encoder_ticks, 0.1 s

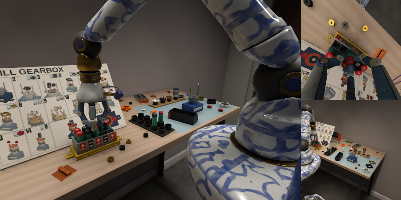R joints -40 35 6 97 -5 47 -57, 412 342 88, 2 1 -100, -26 97 0, 19, tips 0 -18 146, 14 8 146, -15 9 146. Torso joints 592. Base. Camera -84 436 332, 81 -50 -30, -52 -85 2
1590,2443,2111,3156,1991,2584,1401,19,0,-18,146,14,8,146,-15,9,146,592,0,0,2048

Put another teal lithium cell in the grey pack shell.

1590,2443,2111,3156,1991,2584,1400,22,0,-20,146,16,9,145,-17,10,145,593,0,0,2048
